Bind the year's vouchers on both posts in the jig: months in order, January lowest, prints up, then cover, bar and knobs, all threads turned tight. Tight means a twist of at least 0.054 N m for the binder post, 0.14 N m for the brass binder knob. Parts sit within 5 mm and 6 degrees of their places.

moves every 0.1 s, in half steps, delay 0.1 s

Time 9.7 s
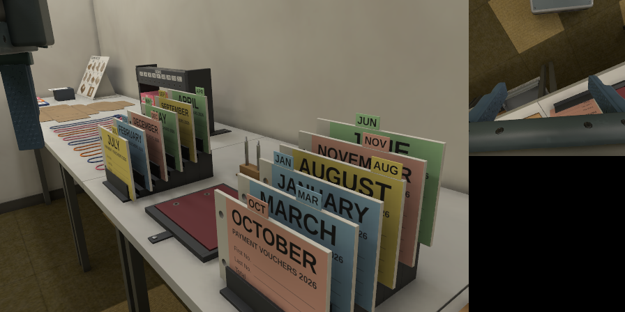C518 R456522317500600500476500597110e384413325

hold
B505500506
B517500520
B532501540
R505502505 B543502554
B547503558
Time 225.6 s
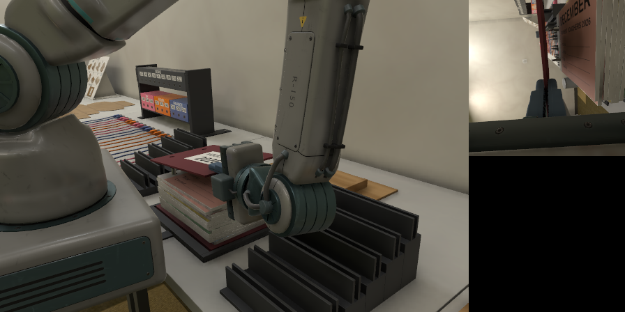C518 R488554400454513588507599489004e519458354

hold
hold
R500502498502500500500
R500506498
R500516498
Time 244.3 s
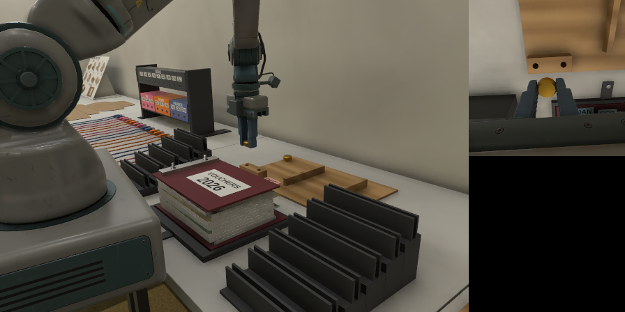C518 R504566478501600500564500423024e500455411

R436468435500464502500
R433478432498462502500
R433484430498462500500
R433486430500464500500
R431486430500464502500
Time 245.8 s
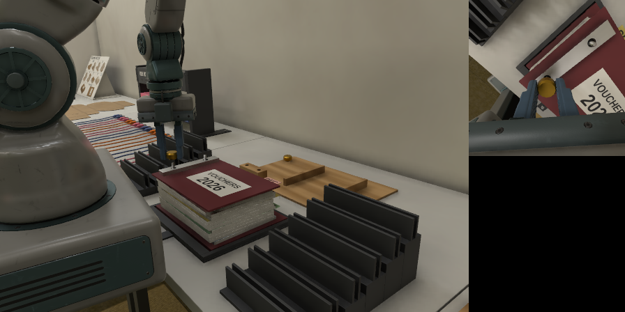C518 R464560437500600500600500498024e485430390

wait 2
R500504498
R502510498
R502514498
R500514500
R498512500
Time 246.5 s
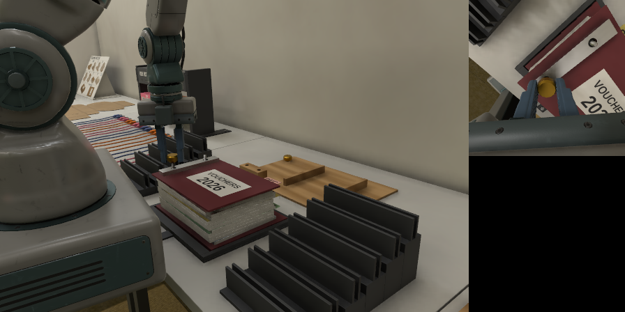C518 R464562437500600500600500498024e485431392

R500508500
R500504500500508500500
R500502500500546500500
R500502500500588500500
R500502500500608500500
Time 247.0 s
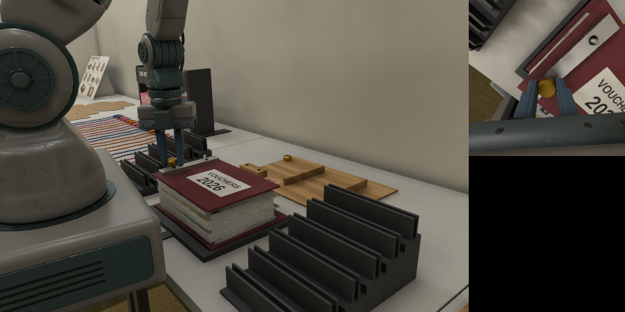C518 R464564437500600500599500484024e484431394

R500502500500612500500
R500502500500612500500
R500502500500612500500
R500502500500612500500
R502502500500612500500
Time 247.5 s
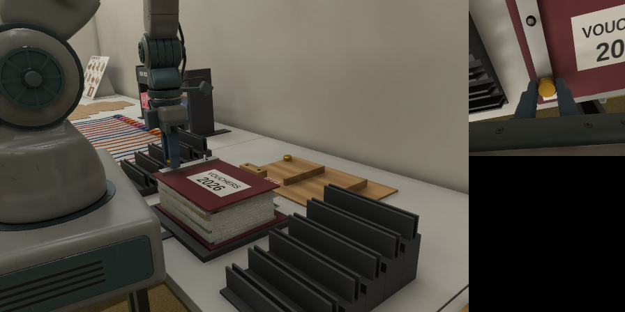C518 R464564437500600500538500407024e473427398

R502502500498612500500
R502502500498612500500
R502502500500612498500
R502502500500612498500
R502502500500614500500
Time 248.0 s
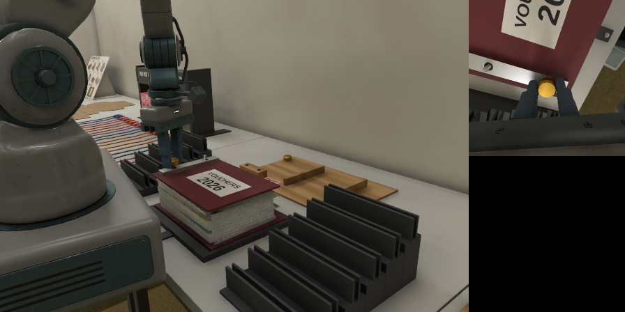C518 R464564437500600500439500421024e464425401

R502502500500614500500
R502502500498612498500
R502502500498612498500
R502502500500612498500
R502502498500612498500
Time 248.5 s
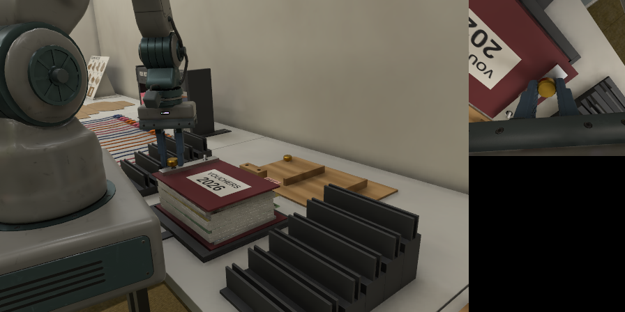C518 R464564437500600499401500513024e456424404

R502502498500612498500
R502502498500612498500
R502502498500612500500
R502502498498612500500
R502502498498612498500
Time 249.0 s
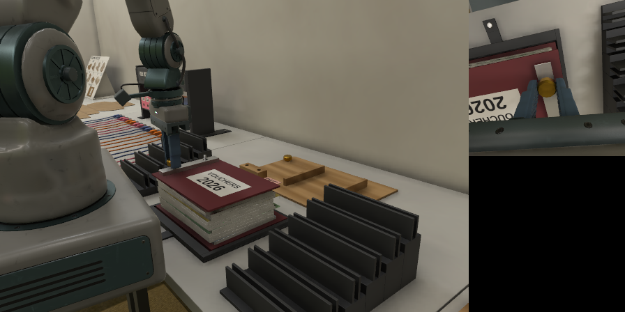C518 R464564437500600500462500592024e449424407

R502502498498612498500
R502502498500612500500
R500502498500612500500
R500502498498610498500
R500502498498610498500
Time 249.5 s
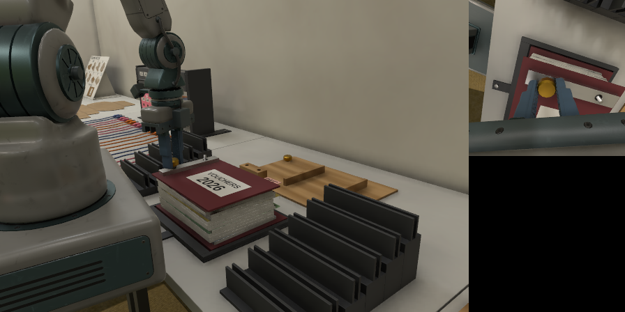C518 R464564437500600500561500579024e441425410

R500502500500612500500
R500502500500612500500
R500500500500610498500
R500500500500602498500
R500500500500566500500
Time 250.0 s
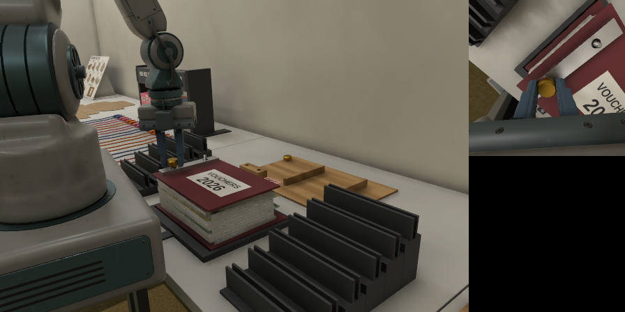C518 R464564437500600499599500487024e430427414

hold
hold
R502500500500500498500
hold
hold
R502500500500500500510
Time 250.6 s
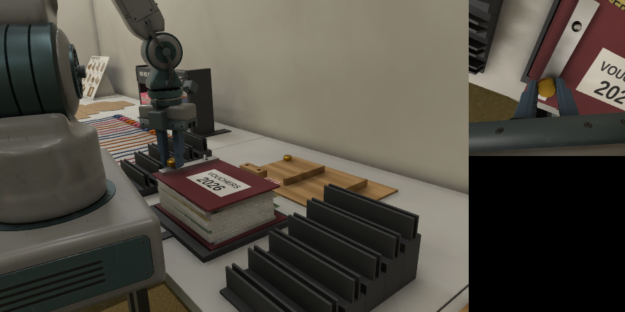C518 R464564437500600499591500459024e428428415

R502500500500500500509
hold
hold
R498500498500492498500
R500500498500452500500
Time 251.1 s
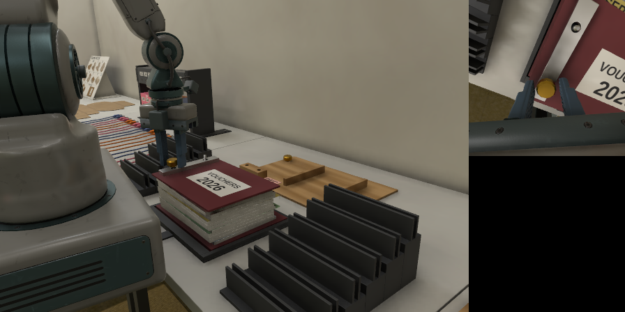C518 R464564437500600499591500459033e428428415

R500500500500412500500
R502498500500394500500
R500498500500390502500
R500498500500388502500
R500498500500388500500
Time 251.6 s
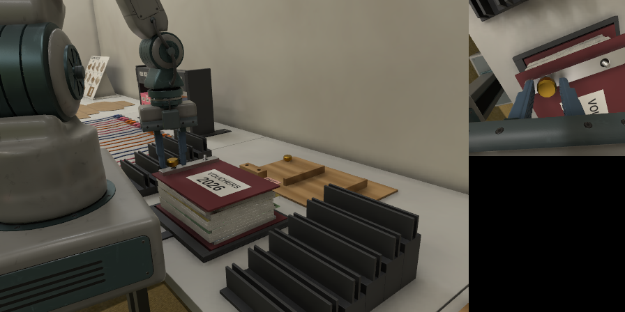C518 R464564437500600499591500542033e435426412

R500496500500390500500
R500496500500390502500
R500498500500390502500
R500498500500390500500
R500498500500388500500
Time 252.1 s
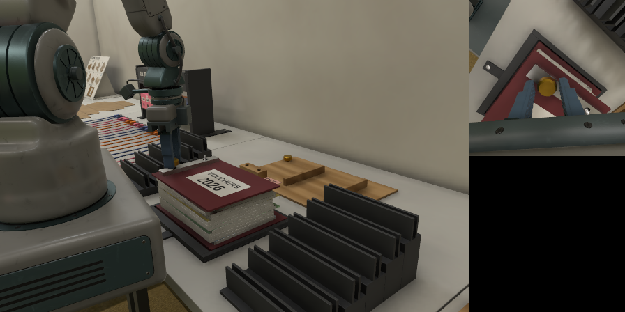C518 R464563437500600499509501600033e444424408

R500498500500388502500
R502500500500390502500
R500500500500390500500
R498500500500390500500
R500500500500390500500
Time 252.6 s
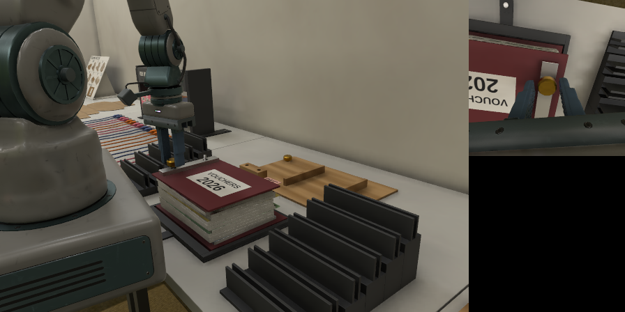C518 R464563437500600500418501557033e452423405

R502500498500390502500
R500500500500390502500e523502491
R500500500500390500500
R498500500500390500500
R500500498500390500500
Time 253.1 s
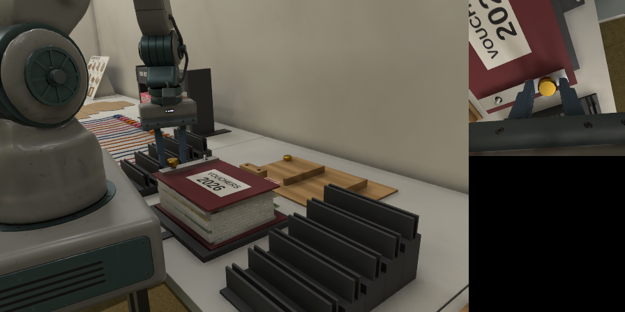C518 R464563437500600499409500458033e458424402

R502500500500390500500
R500500500500388500500
R500500500500388502500
R500500498500390502500
R500500500500390500500
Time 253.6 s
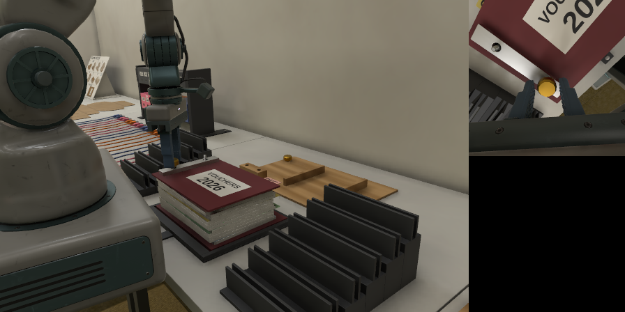C518 R464563437500600499491499400033e467425399

R498500500500390500500
R500500500500390500500
R502500500500390502500
R500500500500390502500
R500500500502390500500
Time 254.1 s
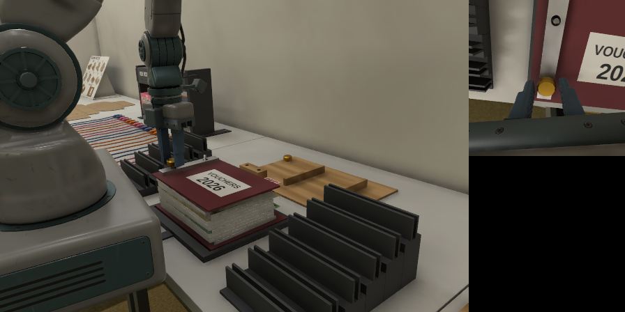C518 R464563437500600499581499442033e478428396

R500500500502396500500
R500500500500436500500
R500500500500478500500
hold
R500500498500500502467
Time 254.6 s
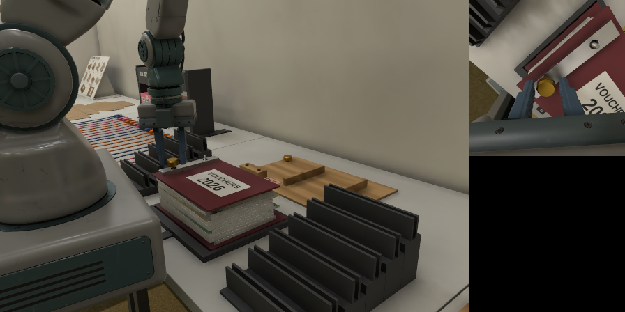C518 R464563437501600500600499499033e485431393

R500500498
hold
hold
R500500500500508500500
R500500500500548500500
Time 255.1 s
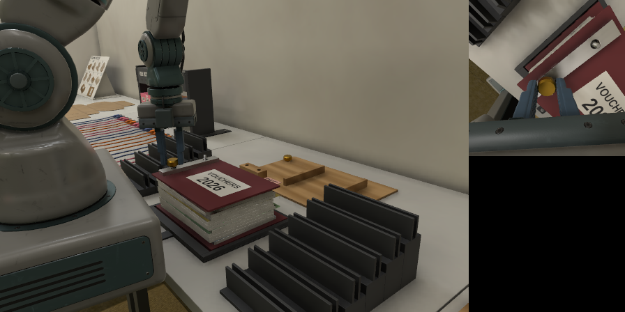C518 R464563437500600500600500498025e485431393

R500500500500588500500
R500500500500608500500
R500500500500610500500
R500500500500610500500
R500500500500612500500
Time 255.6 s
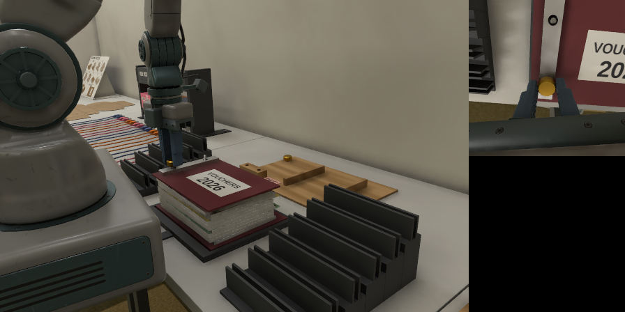C518 R464563437500600500564500423025e477428396

R500500500498612500500
R500500500498610500500
R500500500500610498500
R500500500500612498500
R500500500500612500500
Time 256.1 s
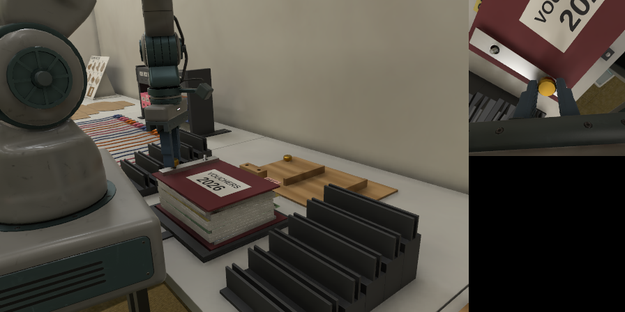C518 R464563437500600500466500406025e467425399

R502500500500610500500
R500500500500610500500
R500500500498610498500
R500500500498610498500
R502500500500610500500
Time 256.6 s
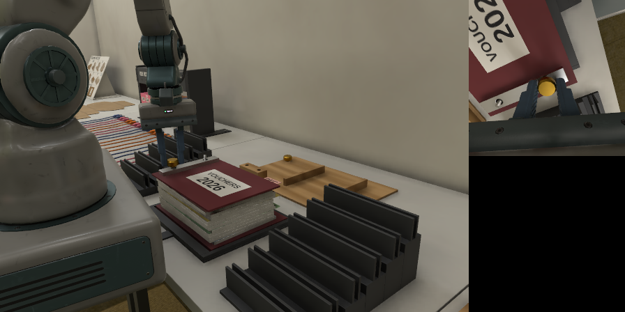C518 R464563437500600499402500482025e459424402

R502500500500612500500
R502500500500612498500
R500500500500610498500
R502500500500610498500
R502500500500610498500
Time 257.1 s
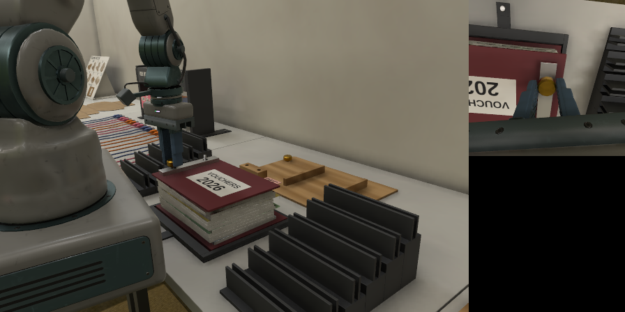C518 R464563437500600500436500577025e452424405

R502500500500610498500e462502515
R500500500498610498500
R500500500498610498500
R500500498500610500500
R500500498500612500500
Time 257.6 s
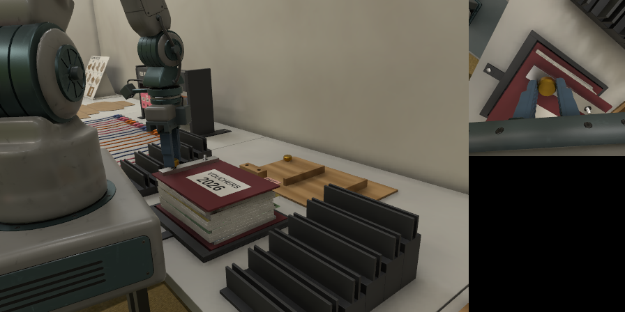C518 R464563437500600500534500594025e442424408

R500500500498612500500
R500500500498610500500
R500500498500610498500
R500500498500610498500
R500500500500610500500
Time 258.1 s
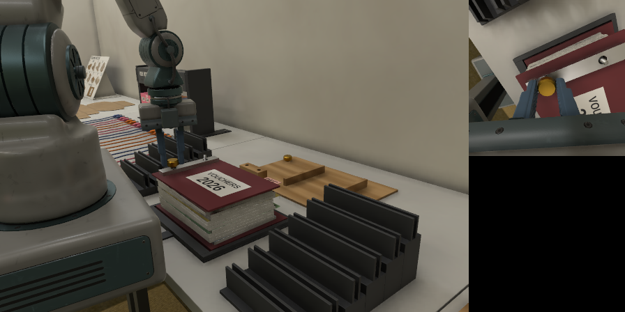C518 R464563437500600500598500518025e434426412

R500500500500604500500
R500500500500564500500
R500500500500522500500
hold
hold
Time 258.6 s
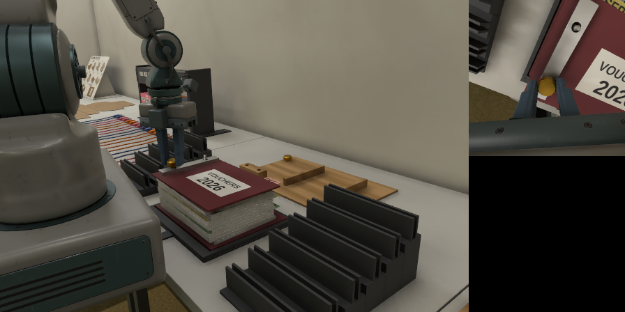C518 R464563437500600500591500459025e427428414

R500500500500500500510
R500500500500500500508
hold
hold
R500500498500492500500
R502500498500454500500
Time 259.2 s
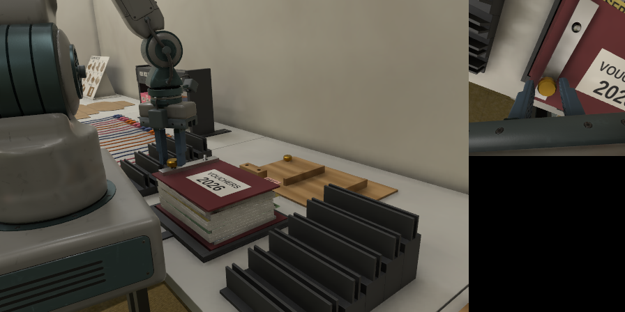C518 R464563437500600500591500459033e427428414

R502500500500412500500
R500498500500392500500
R500498500500390500500
R500500500500390502500
R500500500500388502500
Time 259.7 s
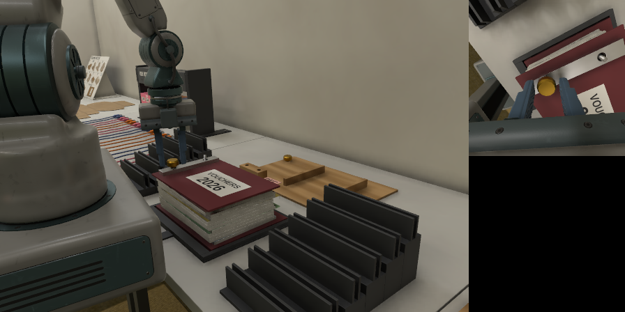C518 R464563437500600499594500533033e434426411

R500500500500388500500
R500498500500390500500
R500500498500390502500
R500500500500390502500
R500500500500390500500
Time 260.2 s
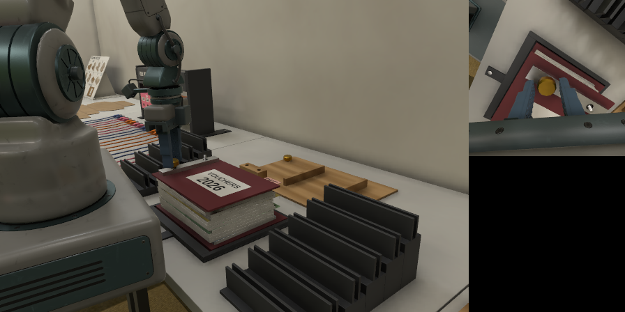C518 R464563437500600499519501598033e443424408

R500500500500390500500
R500500498500390502500
R500500500500390502500
R500500500500390500500
R500500500500390500500
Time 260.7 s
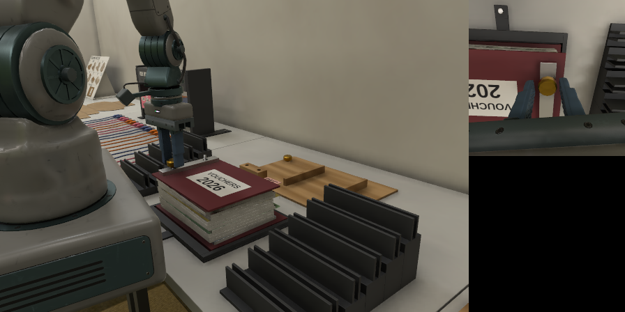C518 R464563437500600499425500566033e451423405

R500498498500390500500
R500500498500388502500
R500500500500388502500
R500500500500390500500
R500500500500390500500
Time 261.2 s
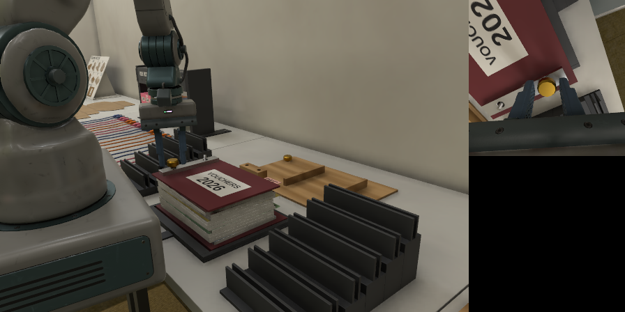C518 R464563437500600499406500467033e460424402

R500500500500390500500
R500500500500390500500
R500500498500390500500e526506489
R500500500500390502500
R500500500500390502500
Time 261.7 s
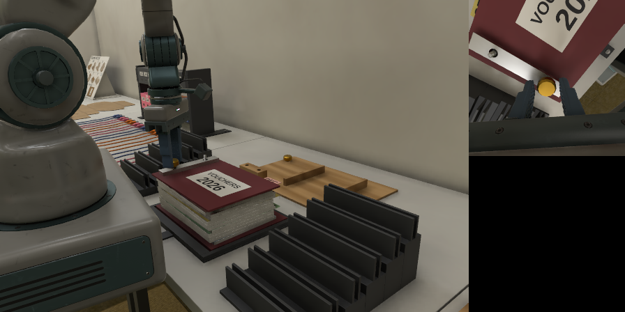C518 R464563437501600499481499402033e467425399

R500500500500390500500
R500500500500390500500
R500500500500390500500
R500500498500390502500
R500500498500388502500
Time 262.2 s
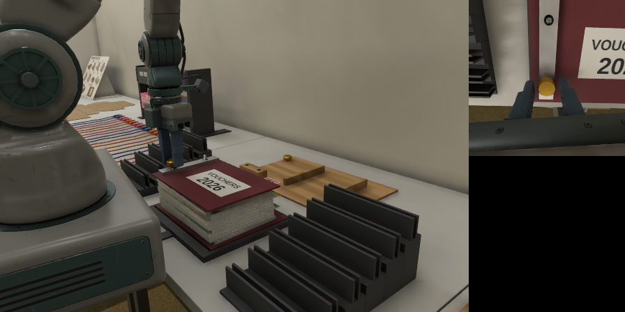C518 R464563437501600499575499434033e478428396

R500500500500396502500
R500500500500436500500
R500500500502478500500
hold
R500500500500500500467
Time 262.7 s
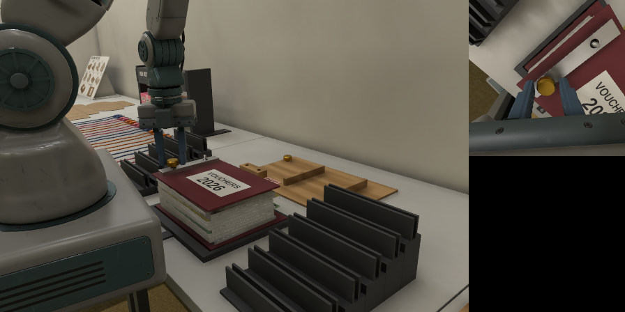C518 R464563437500600499600500499033e486432393

hold
hold
hold
R500500500500508500500
R500500500500548500500
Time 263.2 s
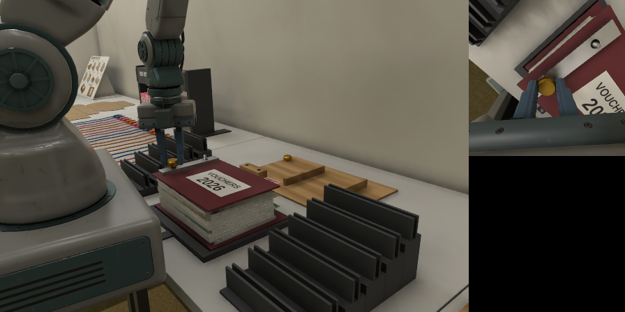C518 R464563437500600500600500499024e486431393

R500500500500590500500e462482515
R500500500500608500500
R500500500500610500500
R500500500500610500500
R500500500500610500500
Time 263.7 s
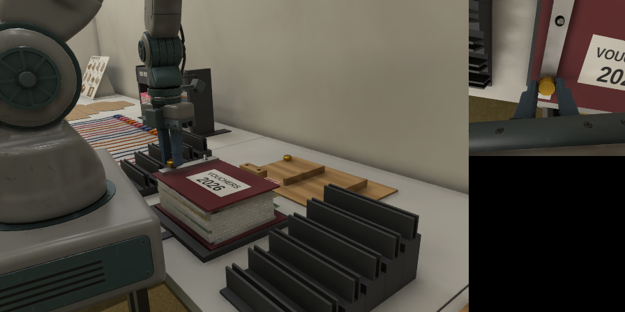C518 R464563437500600500571500430024e477428396

R500500500500610500500
R502500500500612500500
R500500500500612500500
R500500500498610498500
R502500498498610498500
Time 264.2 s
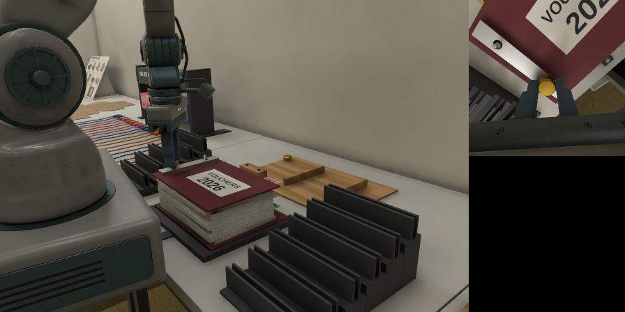C518 R464563437500600500475500403024e467425400

R502500498500612500500
R500500498500612500500
R500500498500610498500
R500500498498610498500
R502500498498610500500
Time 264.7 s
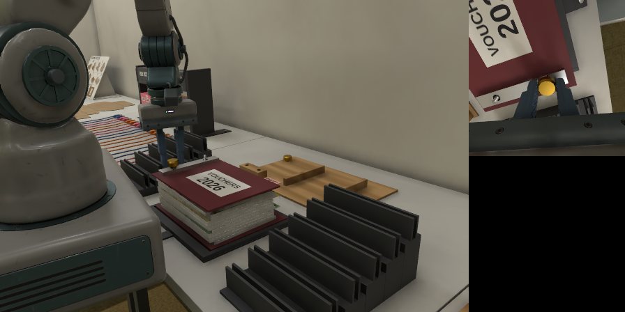C518 R464563437500600500404500473024e459424403

R502500498500610500500
R500500498500610498500
R500500498500610498500
R500500498500612498500
R500500498498612498500
